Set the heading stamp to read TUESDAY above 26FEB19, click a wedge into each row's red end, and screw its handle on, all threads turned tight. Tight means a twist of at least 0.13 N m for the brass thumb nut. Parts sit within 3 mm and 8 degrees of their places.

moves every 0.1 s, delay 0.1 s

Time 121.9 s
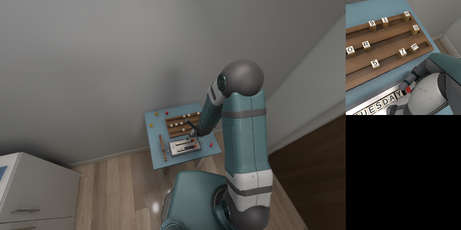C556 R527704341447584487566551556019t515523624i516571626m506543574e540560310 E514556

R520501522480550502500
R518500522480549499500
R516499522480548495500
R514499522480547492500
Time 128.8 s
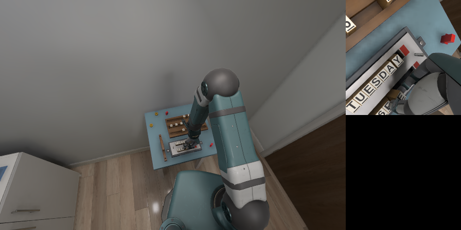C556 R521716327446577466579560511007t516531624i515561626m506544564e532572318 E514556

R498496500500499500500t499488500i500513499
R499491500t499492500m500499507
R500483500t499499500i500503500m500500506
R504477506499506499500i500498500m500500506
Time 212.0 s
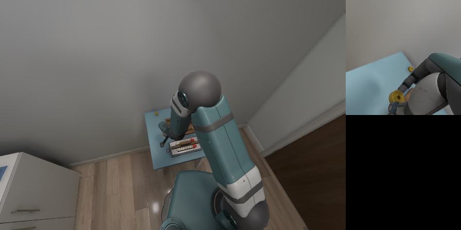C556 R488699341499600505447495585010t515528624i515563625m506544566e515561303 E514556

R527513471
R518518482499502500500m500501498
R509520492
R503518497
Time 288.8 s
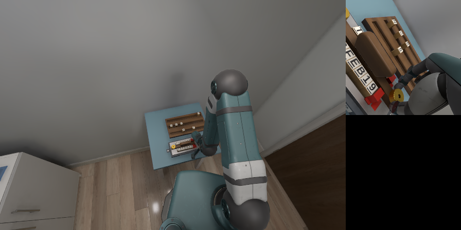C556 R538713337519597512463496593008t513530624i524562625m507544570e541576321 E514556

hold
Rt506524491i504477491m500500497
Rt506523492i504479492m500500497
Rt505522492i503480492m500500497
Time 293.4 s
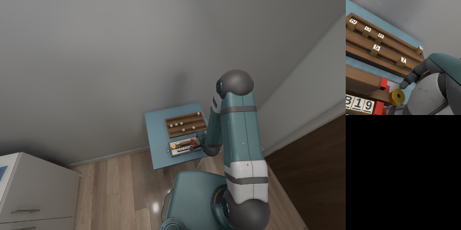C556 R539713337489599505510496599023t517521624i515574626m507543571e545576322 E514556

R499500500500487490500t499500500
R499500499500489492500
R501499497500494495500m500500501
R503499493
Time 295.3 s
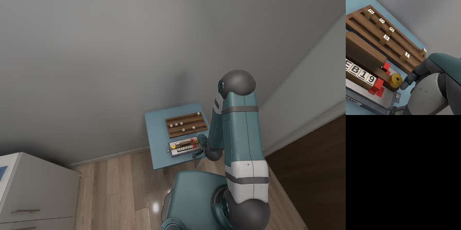C556 R543713330503600504494496600022t515521624i515572625m506543574e546576322 E514556

R495500498500498500500i502495500
R495500498
R494500498500498500500
R493500498
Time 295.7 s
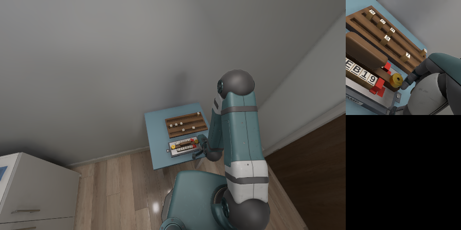C556 R542713330503600505493496600023t515521624i514574626m506543574e545577322 E514556

hold
Ri504493499
hold
Ri504492498
hold
R493500498i504492499
R491500498499497499500i505491499
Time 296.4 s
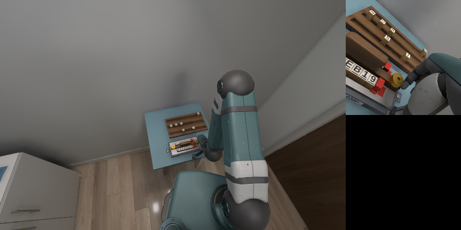C556 R542713330503600505493496600023t515521624i514574625m506543574e545577322 E514556

R490500497
R489500497500497500500
R488501497500497500500i505490499
R488501497500496499500i505489499
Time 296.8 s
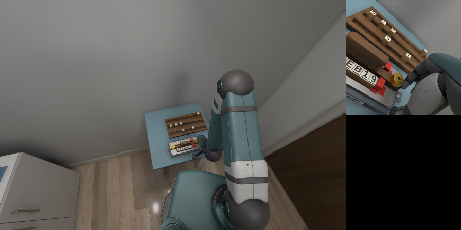C556 R541713329502600505492496600024t515521624i514575625m506543574e544577322 E514556

R487501497i506488499
Ri506487499
hold
Ri506486498
Ri506485498
hold
R487501496499496499500i507484497
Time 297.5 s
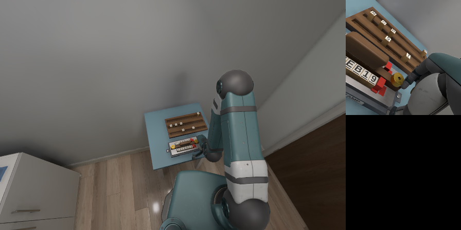C556 R541713329503600505492495600024t515521624i514575626m506543574e544577322 E514556

R487501495
R487502494i507483497
Ri507483497
Ri507482497
Ri507481497
hold
Ri507480496
Rt500496500i508484497
R487501495
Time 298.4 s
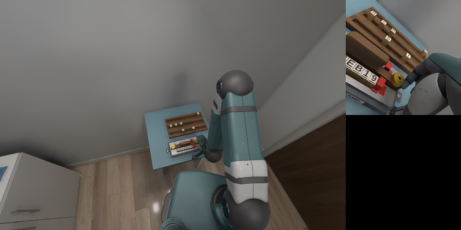C556 R541713329503600505492495600024t515521624i514575625m506543574e544577322 E514556

R488501495i508485497
R489502496499497499500
R491502496i508486498
R493502496499498499500
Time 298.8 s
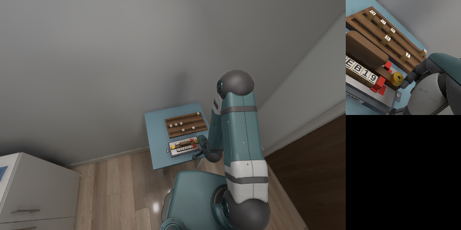C556 R542713329503600505492495600027t515517624i516575625m506543574e545577322 E514556

R495501497499499500500
R496501497499499500500i505487498
R498501498499499499500i503491498
R499501499499499499500i502493499
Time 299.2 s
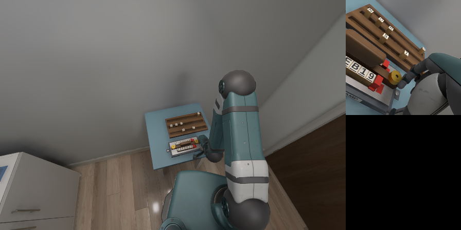C556 R544713329503600505495495600025t515517624i520570625m506543574e547577322 E514556

R500500500500500500500i499501500
R502499501500501500500i497508502
R502497501i495511501
R501490505i495509501
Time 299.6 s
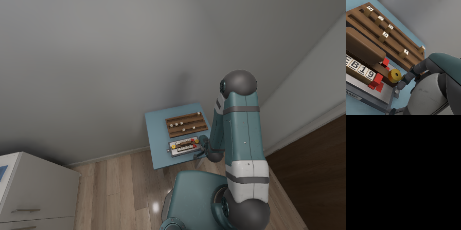C556 R545713329503600504495496600025t515517624i520569625m506543574e548577322 E514556

R500482509i496506500
R499472516
R496463522500499500500
R488458523500496500500
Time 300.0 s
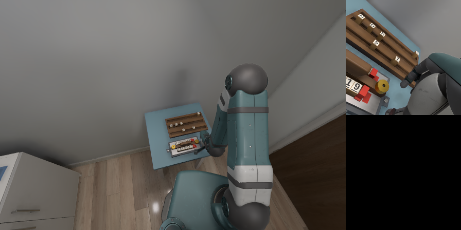C556 R545704334503600504495496600028t515517624i515577625m506543574e548567317 E514556

R478457519500493500500
R472460513500492500500
R471465507500492500500
R478475503500494500500
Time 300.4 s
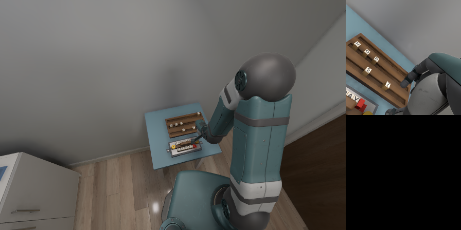C556 R536687341503600505485496599028t515517624i515577625m506543574e544549299 E514556

R486486502500496500500
R493494501
hold
hold
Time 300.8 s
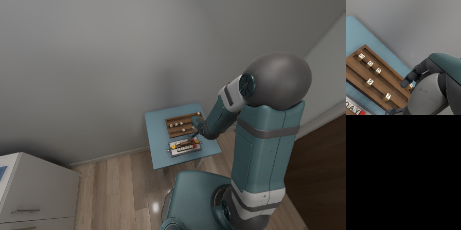C556 R531681342503600505480496598028t515517624i515577625m506543574e542544291 E514556

hold
hold
hold
hold
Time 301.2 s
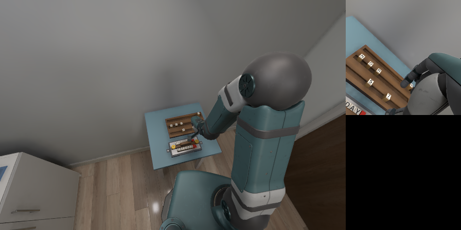C556 R530681342503600505480496598028t515517624i515577625m506543574e542544291 E514556

hold
hold
hold
hold
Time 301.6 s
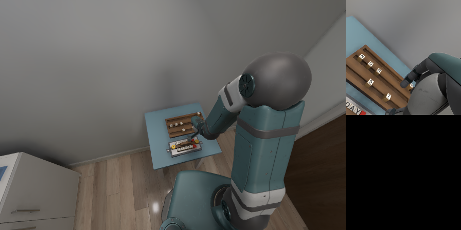C556 R530681342503600505480496598028t515517624i515577625m506543574e542544291 E514556

done
